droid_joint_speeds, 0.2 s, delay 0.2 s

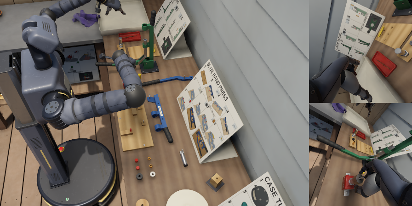R joints 106 17 -99 111 78 -52 43, 433 101 108, 1 -1 -100, 52 86 0, 23, tips 15 21 124, 15 73 125, 7 43 74, -10 40 65, -21 39 59. L joints -39 88 61 100 75 -70 -16, 490 573 193, 12 43 -89, -96 26 0, 70, tips 15 12 123, 16 -102 125, 6 -43 75, -10 -40 66, -22 -39 59. Torso joints 612. Base. Camera 217 -1043 1172, 21 62 -75, 95 -31 1

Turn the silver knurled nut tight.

[-0.49, -0.07, 0.47, -0.54, 1.02, -0.50, -2.33, 0.76, 0.000, 0.000, 0.000, 0.000, 0.000, 0.000, 0.000, 0.000, 0.000, 0.000, 0.000, 0.000, 0.000, 0.000, 0.000, 0.01, -0.02, 0.01, 0.00, 0.00, -0.01, -0.01, 0.27, 0.000, 0.000, 0.000, 0.000, 0.000, 0.000, 0.000, 0.000, 0.000, 0.000, 0.000, 0.000, 0.000, 0.000, 0.000, 0.001, 0.000, 0.000, 0.00]
